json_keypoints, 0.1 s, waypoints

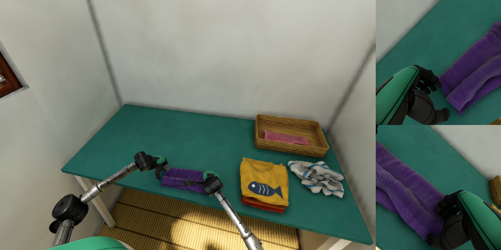R 680 -83 819, 7 7 -100, 97 21 8, 46, tips 15 16 125, 21 77 125, 4 77 125, -13 78 122, -27 80 109. L 664 145 862, -3 0 -100, -100 2 3, 44, tips 15 -17 124, 21 -76 125, 4 -77 125, -13 -77 122, -27 -79 110. Base. Camera 141 -189 1651, 74 25 -62, 30 -95 -4
{"right": {"points": [672.1, -91.4, 938.8, 648.1, -90.2, 816.7, 712.3, -76.5, 822.0], "thumb": [15.3, 16.2, 124.5], "index": [21.1, 77.3, 125.2], "middle": [4.1, 76.9, 125.2], "ring": [-12.5, 78.0, 121.7], "little": [-27.4, 80.2, 109.2]}, "left": {"points": [667.5, 144.2, 982.2, 631.7, 145.3, 863.3, 695.8, 143.9, 861.3], "thumb": [14.8, -17.3, 124.2], "index": [21.0, -76.3, 125.1], "middle": [4.0, -76.7, 124.9], "ring": [-12.7, -76.9, 121.8], "little": [-27.5, -78.6, 109.6]}, "base": [0.0, 0.0, 0.000]}

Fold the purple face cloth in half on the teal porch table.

{"right": {"points": [672.2, -91.5, 936.8, 651.3, -89.5, 815.0, 709.1, -77.2, 819.7], "thumb": [15.3, 24.1, 123.5], "index": [21.1, 74.3, 125.2], "middle": [4.1, 75.2, 125.0], "ring": [-12.5, 72.5, 121.7], "little": [-27.4, 74.7, 109.2]}, "left": {"points": [668.0, 144.4, 982.4, 632.3, 145.1, 863.4, 696.4, 144.2, 861.5], "thumb": [15.0, -17.7, 124.1], "index": [21.0, -76.4, 125.1], "ring": [-12.6, -77.0, 121.8], "little": [-27.4, -78.8, 109.6]}, "base": [0.3, -0.3, 0.000]}
